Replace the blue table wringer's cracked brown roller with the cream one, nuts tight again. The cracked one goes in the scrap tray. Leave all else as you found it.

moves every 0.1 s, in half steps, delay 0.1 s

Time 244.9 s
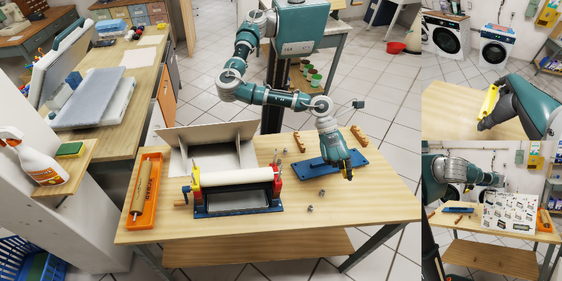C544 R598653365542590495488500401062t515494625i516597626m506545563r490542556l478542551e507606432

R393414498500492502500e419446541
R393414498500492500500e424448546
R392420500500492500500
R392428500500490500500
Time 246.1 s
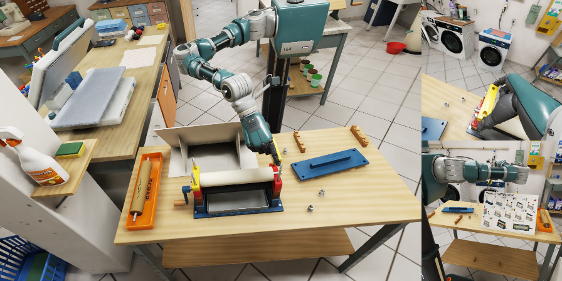C544 R537627364543590502504500400062t515494625i516597626m506545563r489542556l478542551e473590458

hold
hold
R502500502
R509502502
R519502502
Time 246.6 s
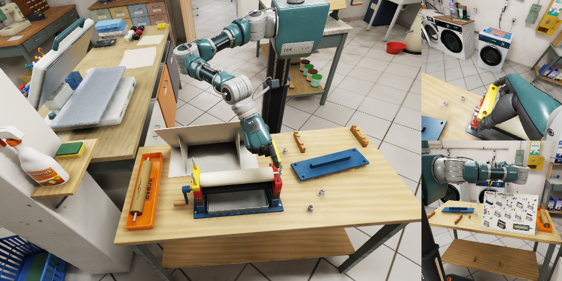C544 R537629364543590502504500400062t515494625i516597626m506545563r490543556l478542551e472590458

R527504503
R527504503
R521508502
R511510502
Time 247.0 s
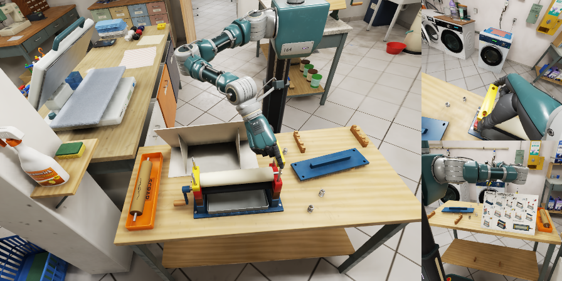C544 R540630364543590502504500400062t515494625i516597626m506545563r490543556l478542551e474591457

R505514503
R503512504
R503510504
hold
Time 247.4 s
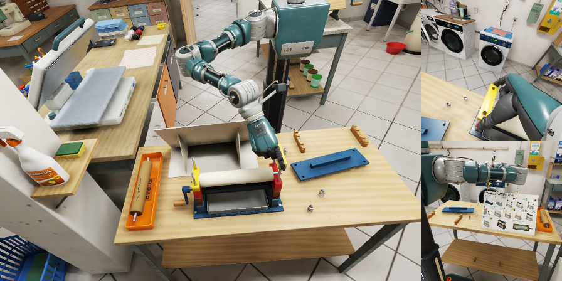C544 R542633364543590502504500400062t515494625i516597626m506545563r490543556l478542551e474592456

hold
R502498502
hold
R502502502
R503520504
R503540504
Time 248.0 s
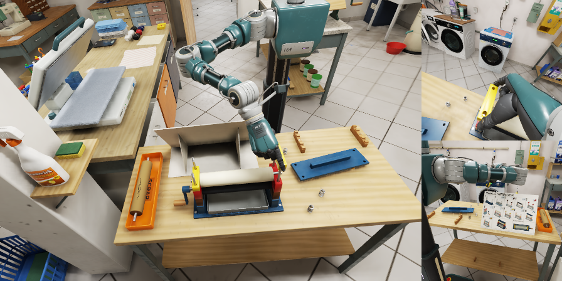C544 R542634364543590502504500400062t515494625i516597626m506545563r490543556l478542551e474592456

R503556504
R502560502
R502562502
R503558504
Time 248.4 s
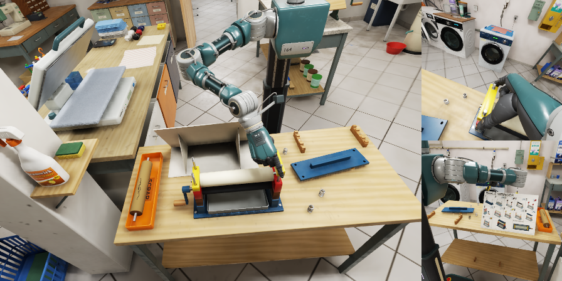C544 R542642364542591502504500400062t516494625i516597626m506545563r490543556l478542551e475596457

R503544504
R503530504
R502514502
hold
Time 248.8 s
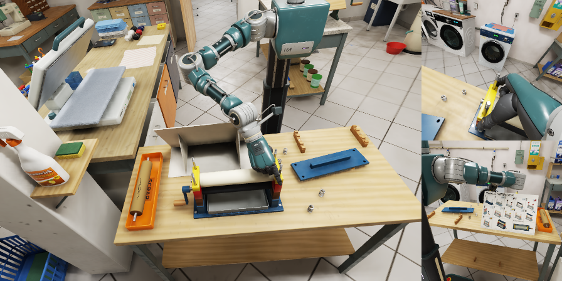C544 R542654364543590502504500400062t516494625i516597626m506545563r490543556l478542551e476600457

hold
Rt500514502i500486502
Rt500501500i500499500
Rt500499500i500501500
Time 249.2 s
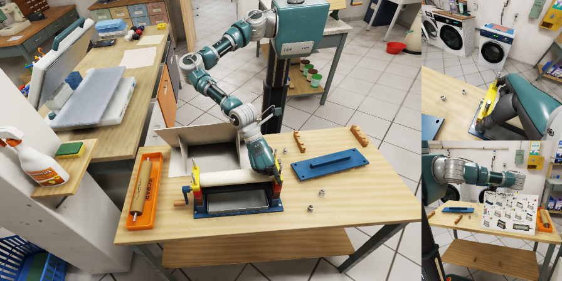C544 R542654363543590501503500400063t515494625i516597626m506545563r490543556l478542551e476600457

Rt500499500i500501500
Rt500499500i500501500
hold
Ri500501500
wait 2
Ri499499500
hold
Ri499499500
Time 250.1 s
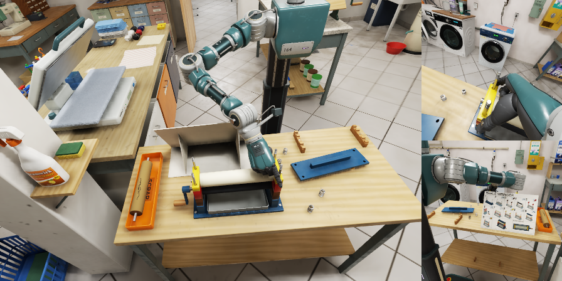C544 R542654364542591502503500400069t515490624i516603625m506545563r490543556l478542551e476600457

R503500504t501501500i500499500
hold
hold
Rt500501500
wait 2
Rt500501500
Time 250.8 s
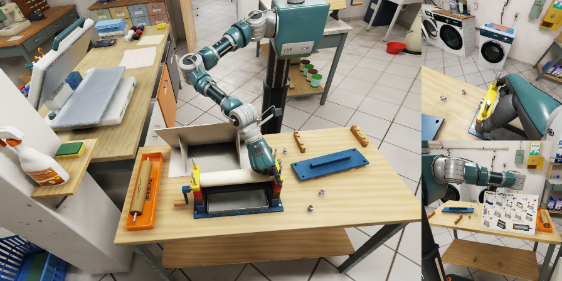C544 R542654363542591501503500400067t516491624i516601625m506545563r490543556l478542551e476600457

Rt500503501
Rt500505501
Rt500506502
Rt500506502
Rt500505501
hold
Rt499505501
hold
Rt499504501
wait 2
Rt499504500
hold
Rt499503500i499500499
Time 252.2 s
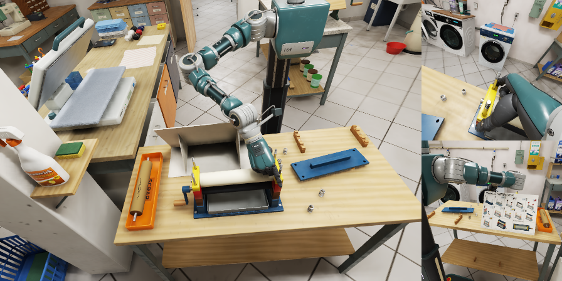C544 R542654363542591502503500400066t516492624i516602625m506545563r490543556l478542551e476600457

Rt499502500
hold
Ri500501499
hold
Ri500502499
hold
Rt500501500
hold
Ri500502498
hold
hold
hold
Ri500503498
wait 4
R502492502
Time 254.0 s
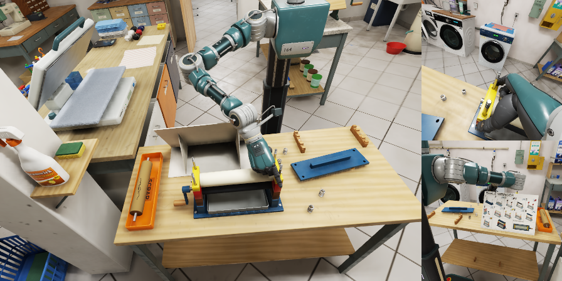C544 R542654364542591502503500400066t516494623i516604624m506545563r490543556l478542551e476600457

R502478502e498484498
R502462502
R502450502
R503448504t500497500i500502499m500499502r500499502l500500502
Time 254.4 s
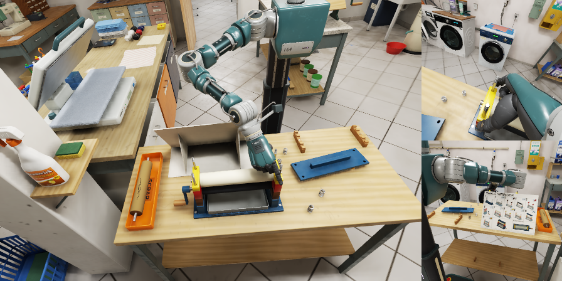C544 R542650363542591502503500400065t516494623i516602625m506545563r490543556l478542551e475598456

R503448504t500495500m500499505r500498504
R502450502t499495500i499503499m500500506r501497505l501498505
R502450502m500500506r500499506l500499503
R502460502m500500505l501498504
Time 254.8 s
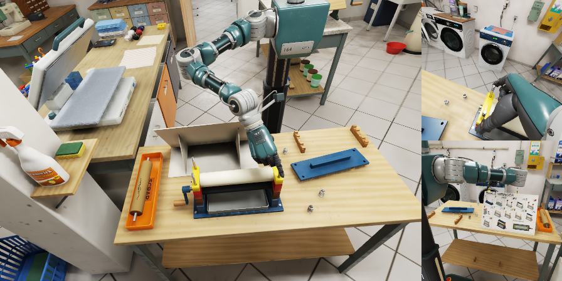C544 R542641364542591502503500400069t515489623i516601625m506544568r490541560l478541554e474595457

R503478504t500499500i500502499m500499504r500501503
Rr500500502l501499503
Rm500500502r500500502
hold
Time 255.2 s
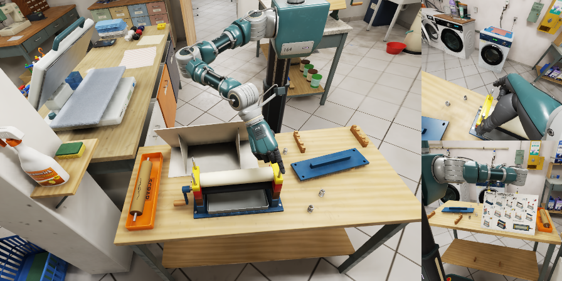C544 R542636364542591502504500400070t515488623i515602625m506543573r490541565l479539558e474593457

hold
hold
R504500501
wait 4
Ri502504499m499500511
Ri505504499m498513534
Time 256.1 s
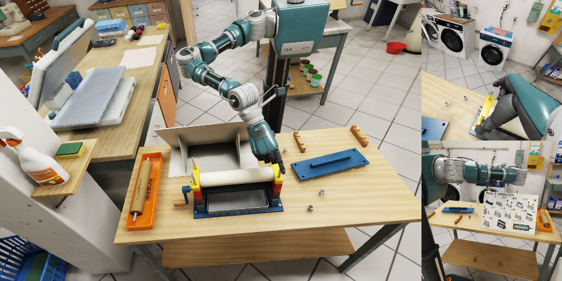C544 R542636363542591502504500400070t515488623i515601625m506544574r490541566l479539559e474593456

Ri507504499m499544546
Ri506502499m501557535
Rm502539514
R505498503m502524502
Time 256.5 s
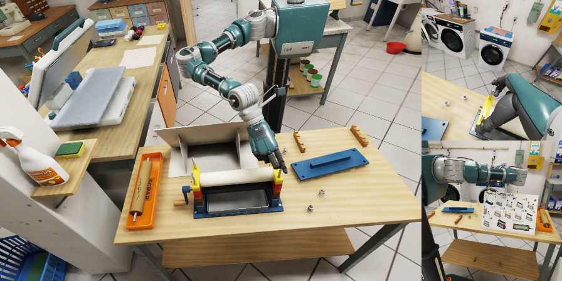C544 R542636364542591502504500400090t515488623i522603625m505583624r490541566l479539559e474593456

hold
hold
R505478503t500505502i500497500m500491500
R510456508t500511502i500492500m500488500
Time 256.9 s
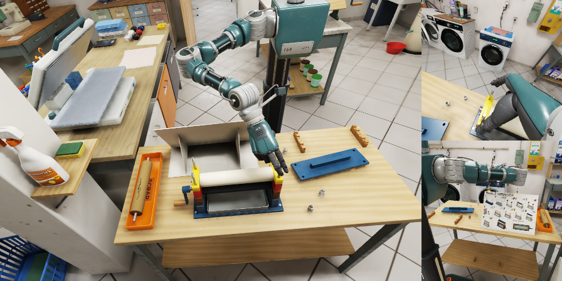C544 R542636364542591502504500400096t515488623i523601626m507606626r490541566l479539559e474593456

R533446520497496505500t500511501i501493499m500490499
R558456535494488511500t500511500i501495498m500490499
R583478554493480516500i500493499m500488500e512484481
R590506571493476518500i500489500m500488500e509492486
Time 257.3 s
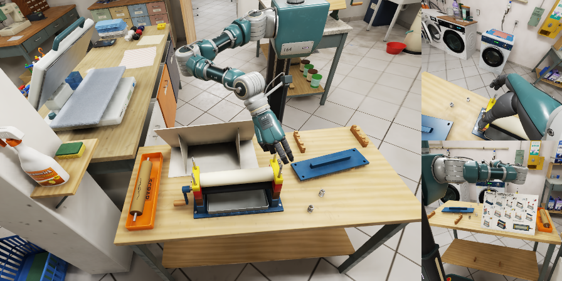C544 R548627367539592501507498400077t515500626i524592625m507592625r490541566l479539559e475590455

R575538589492476520500t500503498i500488500m500488500e500506500
R554560601492476520500t500509500i500488500m500488500e491516514
R537572609491476518500t500512500i500493500m500495500
R531576610491474518500t500512500i500495500m500496500
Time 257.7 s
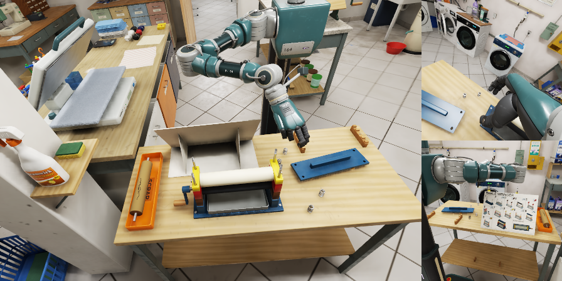C544 R561631380528596501521495402058t515506624i524580625m507578625r490541566l479539559e475591454

R531580610492474520500t500510500i500496500
R530582606492474520500t500504499i500495499m500494499r500500499
R528586596492476520500t499500500i500499500m500499500r500499500
R526592585493476518500t500502500i500499500m500499500e507542505
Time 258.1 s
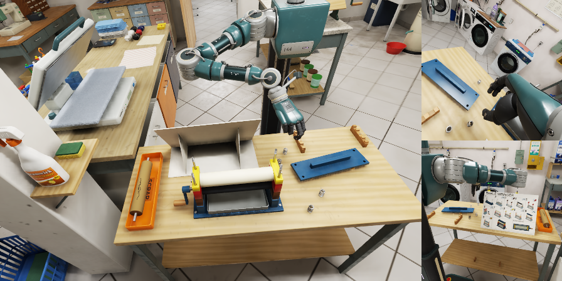C544 R567649405513599499541493409036t515520624i524571625m507571625r490541566l479539559e474597458

R520602569495482513500t501512498i499495499m499496499r500500499l500501499e511548506
R515608554496490509500t500502500i500501500m500501500r500501500l500501500e512556510
R510610537499496504500r500500501l500500501e513560516
R507604523r500500501e513554516
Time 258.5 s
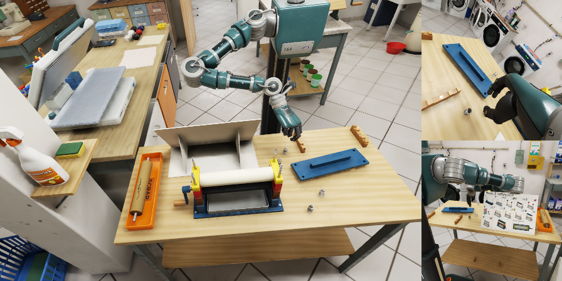C544 R570670419503600496553494415027t516527623i523568625m506568624r490540565l479539559e476608459

R504584511e511540512
R503560505
R502530502
R502510502
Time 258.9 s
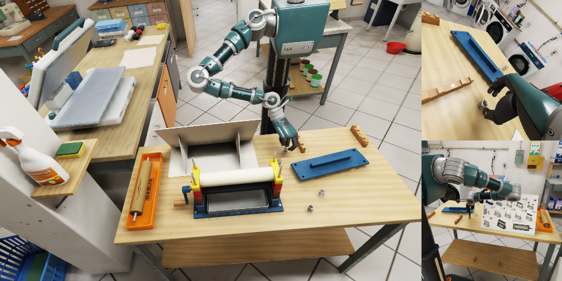C544 R571687422503600496553495415035t515522624i524572625m507571625r490540566l479539560e479617461

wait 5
R500500500
hold
hold
R502498502
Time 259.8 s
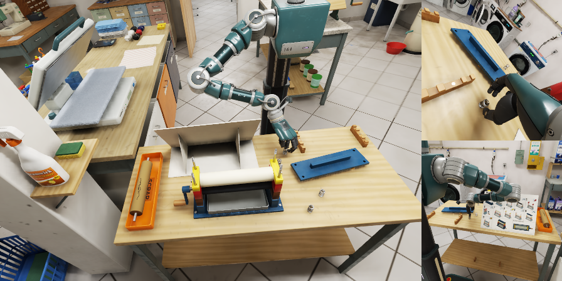C544 R571689421503600496553495415035t515522624i524572625m507571625r490540566l479539560e479617462

hold
R502510502
R502528502
R503540504
R503536504
R503524504t500506500i500496500m500496500
